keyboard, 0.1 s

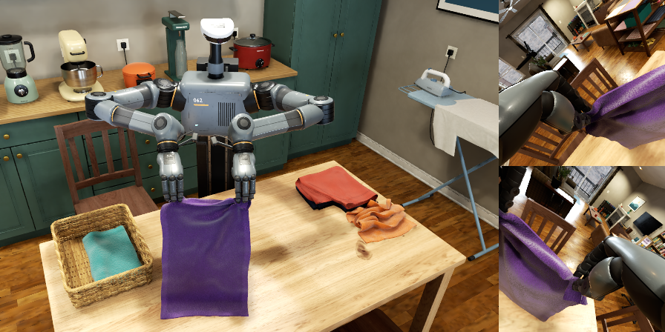R -195 752 1026, 4 98 -17, 20 -17 -96, 0, tips 17 35 124, 24 53 125, 6 50 125, -13 48 121. L -2 754 1032, 3 98 -17, -14 18 97, 0, tips 16 -36 124, 24 -52 125, 6 -53 125, -13 -48 121. Base. Camera 1915, 2 53 85, 100 -3 0

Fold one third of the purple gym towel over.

R> f10 w11 i1 L> a1 f11 w11 i1 x1
